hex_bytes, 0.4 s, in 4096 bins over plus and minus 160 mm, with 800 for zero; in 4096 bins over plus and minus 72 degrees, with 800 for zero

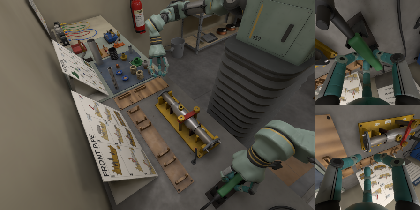R -25 521 655, 6 86 -51, -8 -50 -86, 34, tips 0 -25 147, 22 12 146, -22 13 147. L 215 583 135, -22 96 -15, 53 -1 -85, 19, tips 0 22 146, 10 -11 144, -12 -10 144. Base. Camera 687, -5 76 64, 100 7 0

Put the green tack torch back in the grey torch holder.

800800800800800800C208008008008008008008008008006E86A84D87E17E07ADF858007C97CE7CF83B7DA83982F7DC800800800
